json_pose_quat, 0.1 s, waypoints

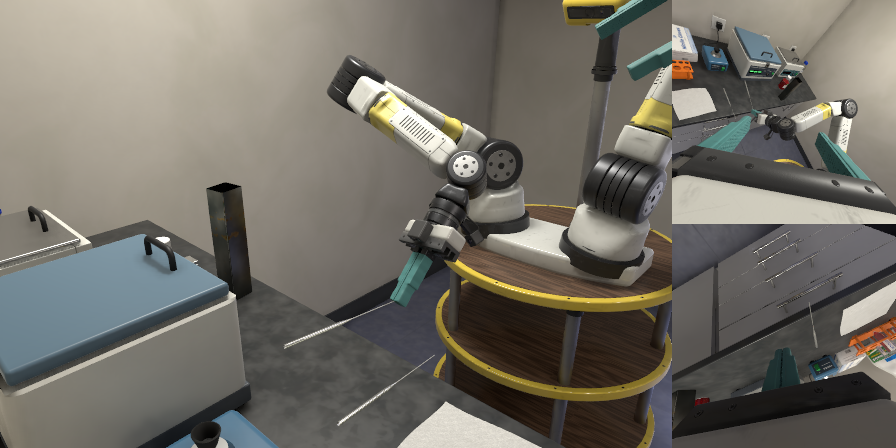R 587 -18 84, 72 0 -70, 16 97 17, 0. L 368 208 495, 42 -72 -55, -62 -67 41, 110. Camera 1225 508 556, -63 -68 -37, -72 69 -3
{"right": {"position": [0.587, -0.018, 0.084], "rotation": [0.388, 0.106, 0.914, 0.046], "gripper": 0.000}, "left": {"position": [0.368, 0.208, 0.495], "rotation": [0.334, 0.850, -0.233, 0.336], "gripper": 0.110}}

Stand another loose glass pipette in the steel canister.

{"right": {"position": [0.594, -0.041, 0.160], "rotation": [0.375, 0.243, 0.888, 0.108]}, "left": {"rotation": [0.333, 0.850, -0.233, 0.336]}}
